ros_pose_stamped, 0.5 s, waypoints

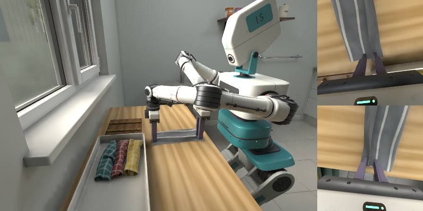R 282 19 16, 0 0 -100, 2 -100 0, 26. L 526 21 16, 0 -1 -100, -1 100 -1, 26. Base. Camera 561 803 485, -7 -94 -34, -100 8 -1
right_pose: {position: {x: 0.2817, y: 0.0186, z: 0.0158}, orientation: {x: -1.000, y: -0.010, z: -0.001, w: 0.001}}
right_gripper: {position: 0.0257}
left_pose: {position: {x: 0.5260, y: 0.0210, z: 0.0160}, orientation: {x: 0.006, y: -1.000, z: 0.005, w: 0.000}}
left_gripper: {position: 0.0258}
base: {forward: 0.0000, left: 0.0000, turn_left: 0.000}

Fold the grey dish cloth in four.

right_pose: {position: {x: 0.2825, y: 0.0222, z: 0.0147}, orientation: {x: -1.000, y: -0.010, z: 0.002, w: 0.000}}
right_gripper: {position: 0.0287}
left_pose: {position: {x: 0.5261, y: 0.0249, z: 0.0139}, orientation: {x: 0.006, y: -1.000, z: 0.000, w: -0.001}}
left_gripper: {position: 0.0288}
